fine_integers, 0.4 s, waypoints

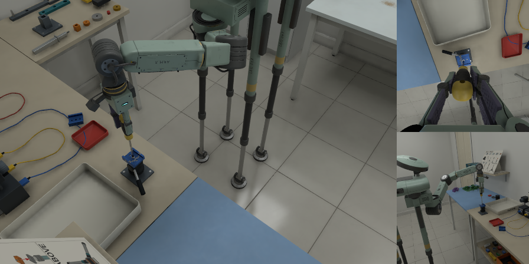R 749 104 261, 0 0 -100, -22 -98 0, 31. Base. Camera 1116 716 1025, -48 -43 -76, -65 76 -1
74874,10424,26058,31214,-3505,39,3057,0,0,0

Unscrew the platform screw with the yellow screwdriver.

74614,10277,25765,29354,11168,-28,0,4,-4,2
